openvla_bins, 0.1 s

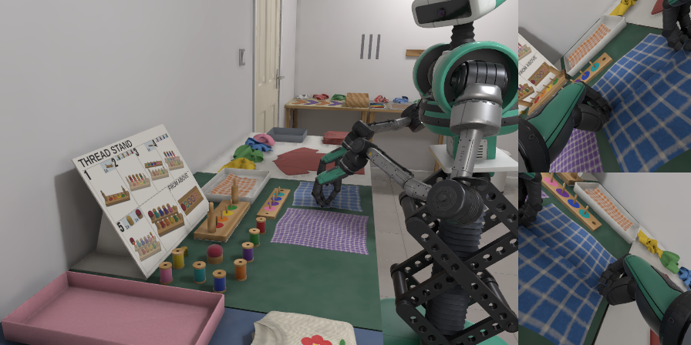R 261 36 1513, -4 96 26, -100 -6 6, 0, tips 16 43 122, 21 56 124, 4 58 124, -13 53 122, -28 55 109. L 220 95 1322, -1 94 34, 93 13 -34, 0, tips 16 -46 121, 20 -56 124, 4 -58 123, -12 -55 122, -28 -57 110. Base. Camera 496, 1 -95 -30

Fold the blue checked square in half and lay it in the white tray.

128 128 128 128 128 128 1 128 128 128 128 128 128 128 128 128 128 128 128 128 128 128 128 126 127 128 128 128 0 128 128 128 128 128 128 128 128 128 128 128 128 128 128 128 128 128 128
